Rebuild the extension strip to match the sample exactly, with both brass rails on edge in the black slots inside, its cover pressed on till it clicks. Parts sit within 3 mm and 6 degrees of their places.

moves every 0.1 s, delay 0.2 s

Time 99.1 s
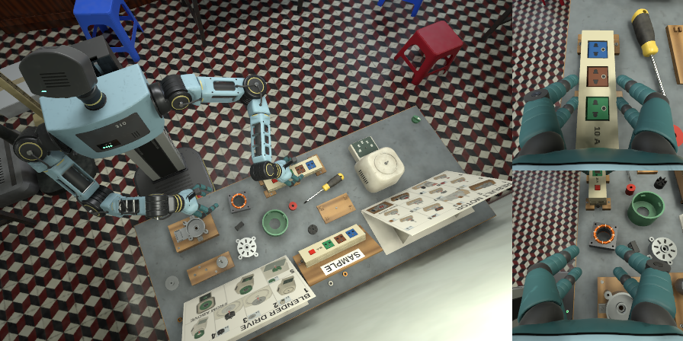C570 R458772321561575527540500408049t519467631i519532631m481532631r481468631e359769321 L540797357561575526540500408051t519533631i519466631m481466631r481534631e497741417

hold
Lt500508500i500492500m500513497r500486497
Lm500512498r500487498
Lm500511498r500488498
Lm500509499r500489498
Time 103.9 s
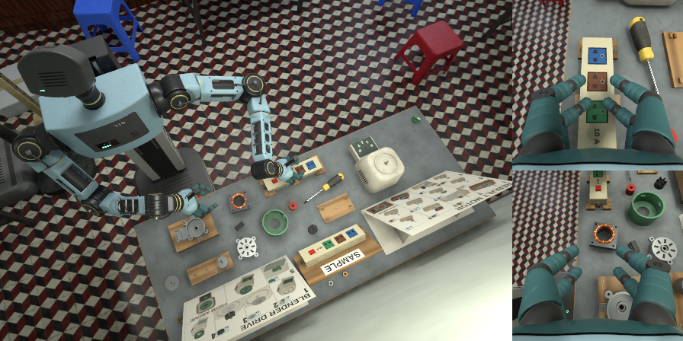C570 R457772322561574527540500408049t519467631i519532631m481532631r481468631e359769321 L541794358561575526540499408032t519524631i519476631m481484628r481516629e497739418

Lm500482504r500518504
Lm500480504r500520504
L499507500m500478505r500522504
L499503500m500477505r500524505
L499498500m500475505r500525505
L499494501m500473504r500527504
L499493501m500472504r500529504
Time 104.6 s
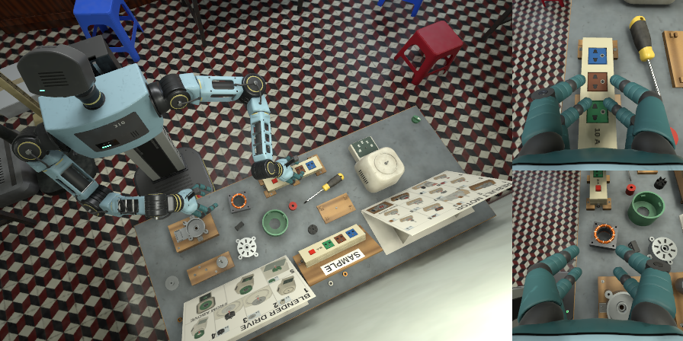C570 R457772321561575527540500408049t519467631i519532631m481532631r481468631e359769321 L541794358561575526540500408032t519524631i519476631m481484629r481516629e498739417

L499493502m500482501r500517501
L498493501500500499500m500507499r500492499
L498494501m500516498r500484498
Lm500517498r500484498
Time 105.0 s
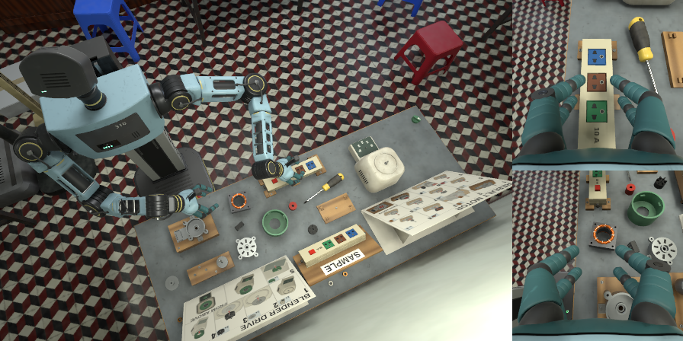C570 R458772321561575527540500408049t519467631i519532631m481532631r481468631e359769321 L542792358561575526540500408032t519524631i519476631m481458633r481541633e498738418

hold
Lr500495499
hold
hold
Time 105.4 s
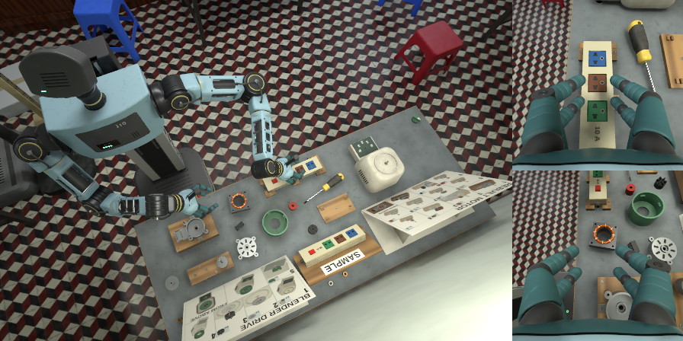C570 R458772321561575527540500408049t519467631i519532631m481532631r481468631e359769321 L541791358561575526540500408032t519524631i519476631m481474631r481526631e498737418

L498480500t500512500i500488500m500489500r500511500
L495461499t500521500i500479500m500479500r500521500
L485446494499500501500i500480500m500481500
L474442490e504489494
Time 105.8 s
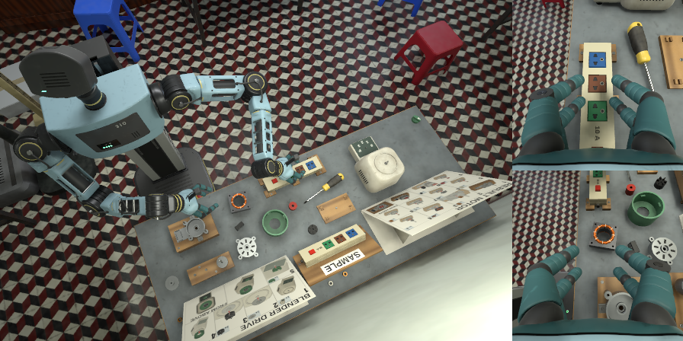C570 R458772321561575527540500408049t519467631i519532631m481532631r481468631e359769321 L541787357561575526540500408051t519534632i519468631m481467632r481533631e498735418

L468450488e504495489
L469461488500500501500e503501486
L471469488e505493485
L473474488e506483484
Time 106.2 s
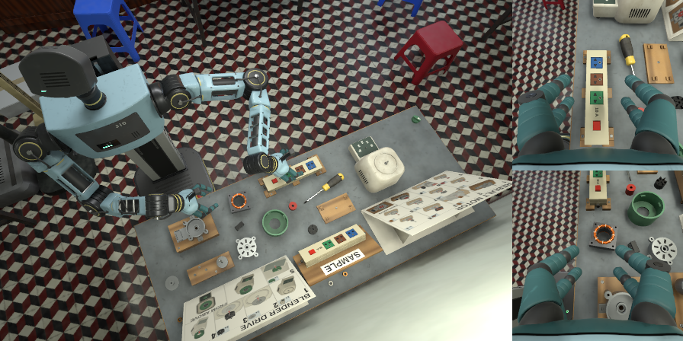C570 R458772321561575527540500408049t519467631i519532631m481532631r481468631e359769321 L532769353560576525539499408074t519545631i519455631m481455631r481545631e500732416

L475477490500500501500e507472486
L479481493500499501500e506471488
L486487497e504477493
Le501489496
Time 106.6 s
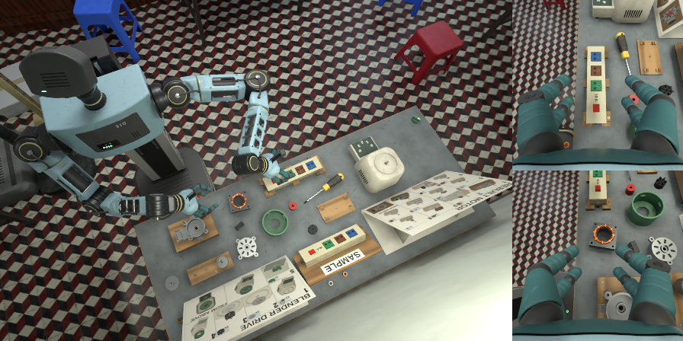C570 R458772321561575527540500408049t519467631i519532631m481532631r481468631e359769321 L525763350560576525539499408075t519545631i519455631m481455631r481545631e502725412

hold
hold
hold
hold
